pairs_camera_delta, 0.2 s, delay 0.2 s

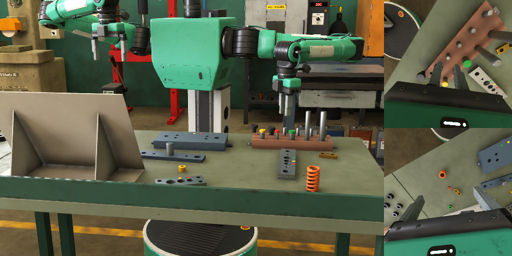R -296 -256 1560, 2 96 27, 91 10 -41, 110. L 328 -59 1515, 1 96 26, 35 24 -91, 26. Base. Camera 474, -2 -96 -27

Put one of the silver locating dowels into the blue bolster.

R: position x=+0 y=+0 z=+0 rotation rx=-0.1 ry=+0.0 rz=+0.0 | L: position x=+1 y=+34 z=+9 rotation rx=+0.2 ry=+0.0 rz=+0.2 | base forward=+0 left=+0 turn_left=+0.0
